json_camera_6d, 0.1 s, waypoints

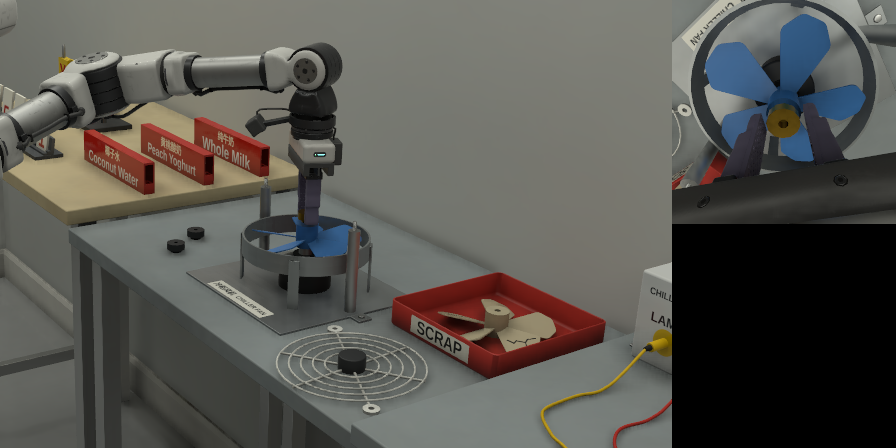R -43 -19 1711, -5 94 33, -24 -33 91, 37. Camera 667, 5 -94 -33
{"arm": {"position": [-0.043, -0.019, 1.711], "rotation": [-0.970, 0.028, -0.243, -0.239, -0.330, 0.913], "gripper": 0.037}}

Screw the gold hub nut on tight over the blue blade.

{"arm": {"position": [-0.043, -0.020, 1.711], "rotation": [-0.616, 0.228, -0.754, -0.786, -0.244, 0.568], "gripper": 0.037}}
